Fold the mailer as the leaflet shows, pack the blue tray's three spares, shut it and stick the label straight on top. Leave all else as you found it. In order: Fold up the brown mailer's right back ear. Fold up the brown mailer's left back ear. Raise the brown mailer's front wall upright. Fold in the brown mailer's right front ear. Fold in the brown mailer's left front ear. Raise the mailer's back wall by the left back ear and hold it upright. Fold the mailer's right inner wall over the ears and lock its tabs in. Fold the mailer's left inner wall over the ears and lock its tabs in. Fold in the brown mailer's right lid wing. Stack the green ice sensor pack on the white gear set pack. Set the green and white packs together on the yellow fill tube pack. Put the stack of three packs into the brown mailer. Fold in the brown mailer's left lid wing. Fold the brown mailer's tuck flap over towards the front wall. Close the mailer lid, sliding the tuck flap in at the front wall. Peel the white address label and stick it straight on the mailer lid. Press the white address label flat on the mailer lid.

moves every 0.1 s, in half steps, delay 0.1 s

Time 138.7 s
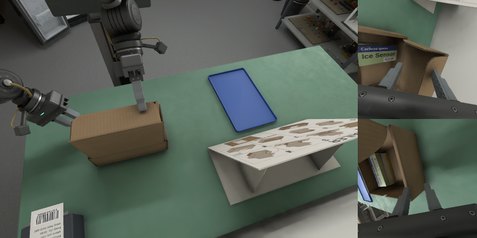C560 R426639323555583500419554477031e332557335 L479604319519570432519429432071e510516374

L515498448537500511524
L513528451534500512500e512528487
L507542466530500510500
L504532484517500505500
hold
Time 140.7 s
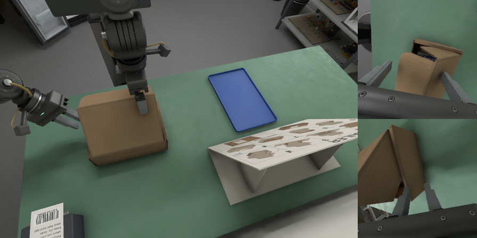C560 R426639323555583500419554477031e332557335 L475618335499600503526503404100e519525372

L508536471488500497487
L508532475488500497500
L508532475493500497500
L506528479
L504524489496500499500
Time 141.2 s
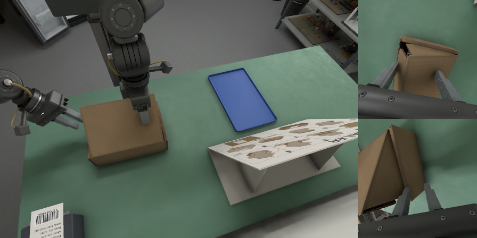C560 R426639323555583500419554477031e332557335 L477627329501600496526496404080e518532369

L501524498492500499500
L500528504492500499518
L497526512500500500500
L497522518510500502530
L495520517514500503500e495508496
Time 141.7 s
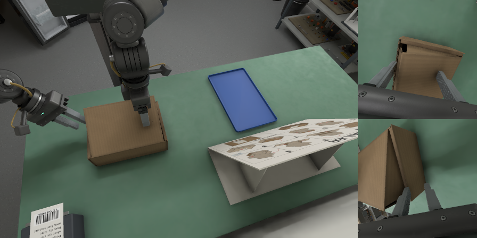C560 R426639323555583500419554477031e332557335 L476631331502600492526492404094e519535368

L496522516516500504500
L499524508514500503500
L499524504512500503500
L500518500507500503500
L500514500
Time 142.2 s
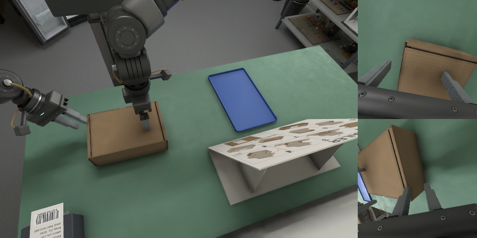C560 R426639323555583500419554477031e332557335 L475636333499600502526502404110e518538367

L500512500
R497516501 L500510500
R497506501e512486496 L502500501
R499490502 L504486501
R499462502 L509460506
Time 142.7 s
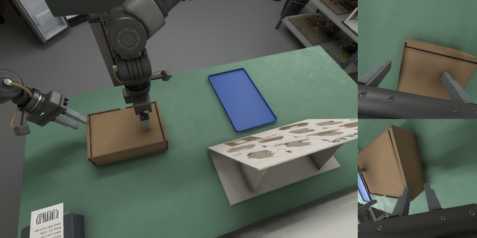C560 R426639323554584501418553477030e332556334 L476636333499600502526502404110e519538367

R501438498500502500506 L510438513503504499460
R496434477500516485500 L510444517498524495460
R493438452501530470500 L512462518495548491460
R488456433503536465500 L513478516493558491460e496458516
R490472418504536463500 L513482516492560488460
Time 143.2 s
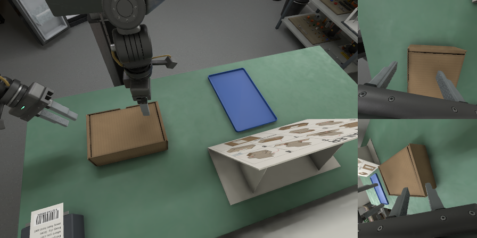C560 R425623316564576492423563489036e325552338 L479624337504600500503500400078e520529371

R491486415503538460500 L520486521492560488460
R492496417503538460500e467554519 L521488523493560491473
R491504416503538460500e476556516 L523490524493560491500
R489510414502538462500e487560512 L521492523492558488500
R489516414502538462500e500566506 L519492523492558488500
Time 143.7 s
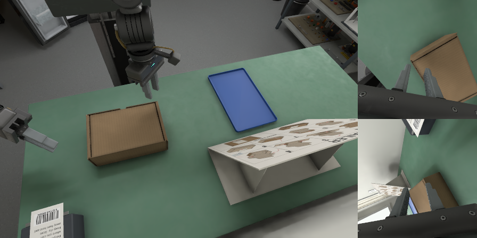C560 R422621293581551469451586514036e314565344 L484620343510599488449495414030e522519375

R489520414501538460500 L520494525494560489500
R490522418501538460500 L523496524493558491500
R491524425502536464500 L523498524493558491500
R496516455501522477500 L523498524493560491500e526488521
R500506485 L521500523493556491500e529492520
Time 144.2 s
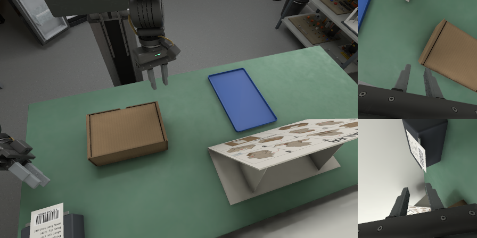C560 R419627271579524443489596526036e317583345 L489619349510596475411497455030e528515380

L511498515494534493500e520500510
hold
L500500500
hold
hold
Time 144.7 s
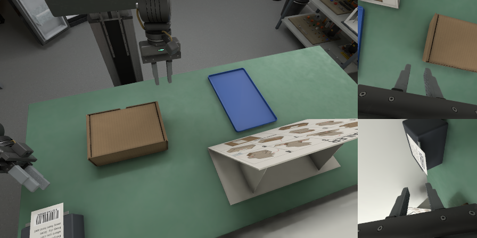C560 R419627271578522442492596526036e318586345 L492619351508595470403500475030e532514383

hold
L500500504
L500498506
hold
hold
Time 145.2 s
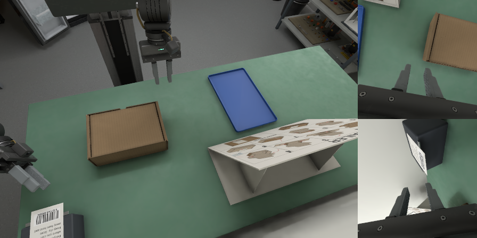C560 R419627271578522442492596526036e318586345 L492619352508595470403500475030e532514383

hold
R503526486
R508548471496502499500
R511544463494502498500
R514528460492500499500
R514516460492500499500
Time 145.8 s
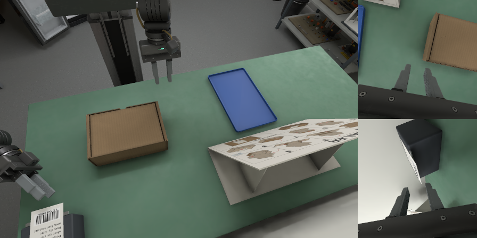C560 R421634266578521441493597524036e324591344 L492619352508595470403500475030e532514383

R512508464
R507502477498500499500
hold
hold
R497500501500502500464
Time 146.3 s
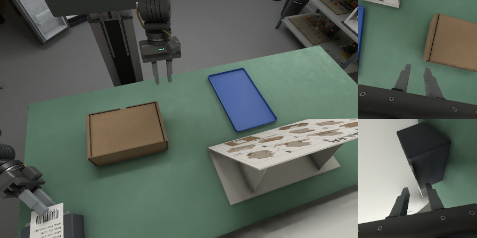C560 R423636258579518441493598520036e331595341 L492619352508595470403500475030e532514383

hold
hold
hold
hold
hold
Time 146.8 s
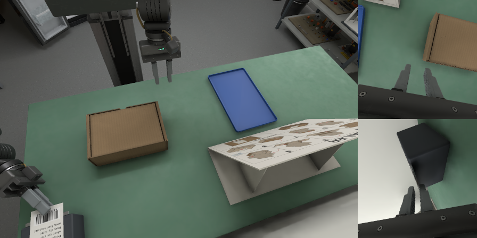C560 R423636258578518440493598520005e331595341 L492619352508595470403500475030e532514383

R499502502
R500494506502500501500
R497482514504500501500e484476498
R491462527506500502500
R487450542507500503500
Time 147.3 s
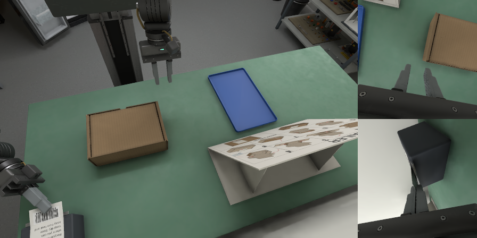C560 R423635259578518440493597521000e329593341 L492619352508595470403500475030e532514383

R481448557507498503500
R485448565506498502500
R510446571
R539448574
R555460576500502500500e502488494
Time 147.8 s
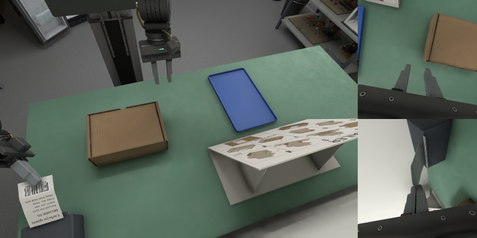C560 R420621275578523442491596526000e316582346 L491618352508595470403500475030e532514383

R560476580e515502491 L502502494
R560488582e522512489 L499504461
R559498584e530524489 L494508424
R561504585501502498500e540534486 L493510405502498501500
R561504583 L496510403
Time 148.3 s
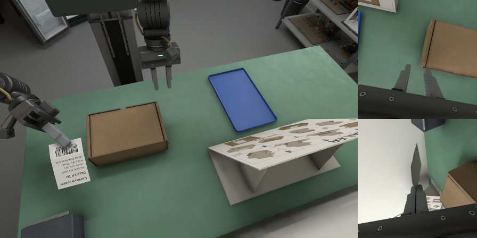C560 R436615297577523441491596526000e320584343 L491619344508595470403500475030e531516381

R563504586 L496510403
R560506587 L497508412
R560508587500502500500 L498504447498500499500
R556510581e577586512
R534508550
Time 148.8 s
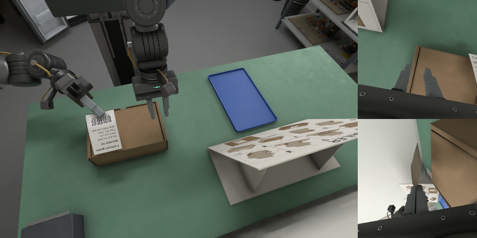C560 R452616320576523440492596527000e335600341 L490622321508595471403500474030e525523375

R512502518
L498500499
hold
hold
hold
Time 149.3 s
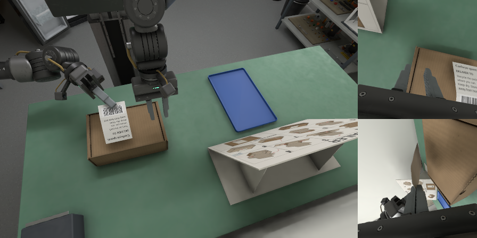C560 R457617326576523439492596527000e342607343 L490622321508595471403500474030e525523375

R503518499498500499500
R502536494
R501534496506500502500
R501524498512500503500 L494500498
R501522503521500506500 L470508488e465502486
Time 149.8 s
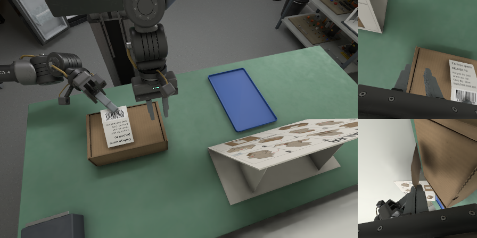C560 R457623325576524440492596528000e342610345 L490622321508595471403500474030e525523375

R500522504529500509500 L443516477
R497518503531500508500 L427520468
R495518502531500508500e513404458 L425522466
R497518503530500510500e519408463 L430524465
R499516504529500509500e522424472 L434526467
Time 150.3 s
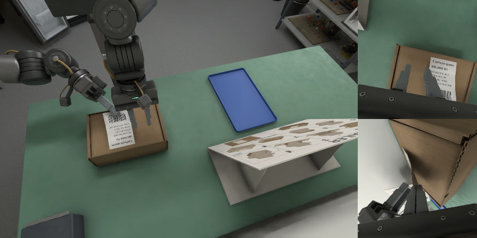C560 R457628326574542448487586550000e342592336 L475626315508595471403500474030e511527368

R499514504529500509500 L439534465
R499512504527500509500 L447540466498500499500
R499508502517500505500 L467538476
R498504499507500503516 L490532492e496540490
R501494496 L502520501
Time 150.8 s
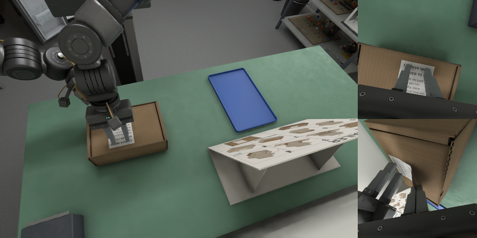C560 R457631326571557458482571568000e347578331 L460635306508595471403501474030e494538363

R501488496
R486482507
R467480517500498500534
R443474514500486500500
R422470505500474500500 L502516501
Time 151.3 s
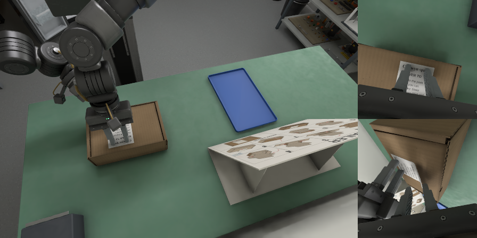C560 R453628328571558459481571568031e344574331 L460635306508595469404500474030e495540363

R413468502500468500500 L502504501
R413466502500466500500e381466554 L502492505
R413464502500464500500e396460559 L493490534
R419464504500466500500 L487494559
R450478506500480500500 L489510548
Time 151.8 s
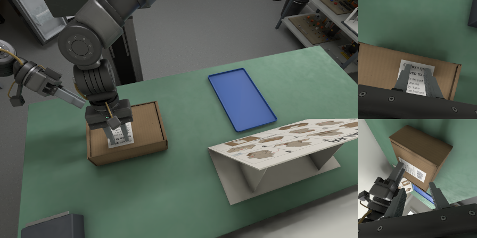C560 R431619329579558481463571560050e314566344 L460635309508595470403500474030e496538363

R482492501 L497520518
R501502496502498501500 L502520501
L503514497
L503502497
L501490503
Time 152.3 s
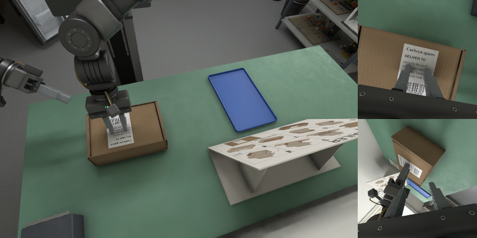C560 R424616330580558488457571556050e308564349 L458636315508595470403500474030e497538363

L494488532
L484494560
L487510549
L494522519
L499520502
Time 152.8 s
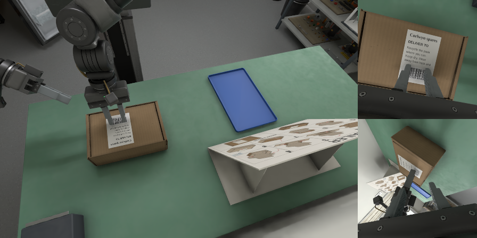C560 R424616330580558488457571556050e308564349 L456636324508595470403500474030e498537364

L501510498
L501500498
L501484498
L501462498
R499498502 L506448502500500500520
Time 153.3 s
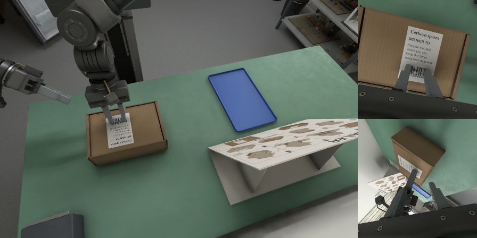C560 R424617330580558488457571556050e308564349 L456634324508595470403500474030e498535364

L532446517e536452519
L563450530e565450526
L580454537e580452532
L581456539
L579454538
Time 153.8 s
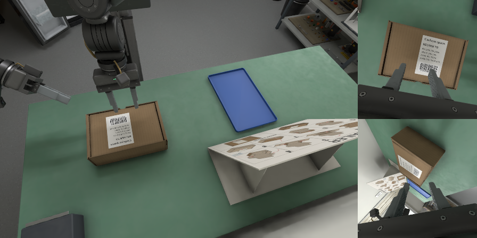C560 R424616330580558488457571556050e307564349 L467622329508595470403500474050e510525370

L570456535
L543474522
L514492508
hold
hold
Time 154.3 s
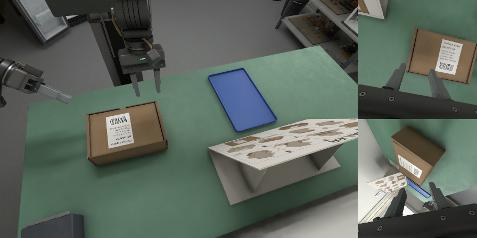C560 R424616330580558488457571556050e307564349 L481613336508595470403500474050e525518377

L500500500
hold
hold
hold
hold
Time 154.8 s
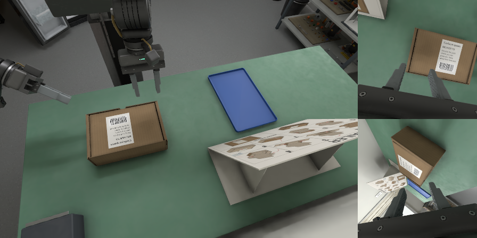C560 R424616330580558488457571556050e308564349 L481613336508595470403500474050e525518377

hold
hold
hold
hold
hold
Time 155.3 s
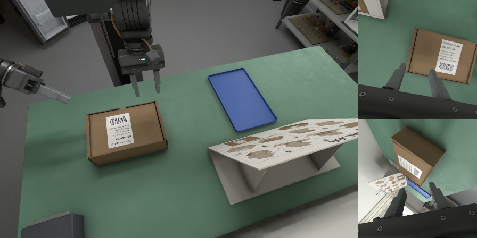C560 R424616330580558488457571556050e308564349 L481613336508595470403500474050e525518377

hold
hold
hold
hold
hold
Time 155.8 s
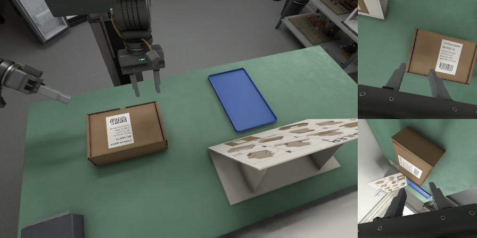C560 R424616330580558488457571556050e308564349 L481613336508595470403500474050e525518377

done
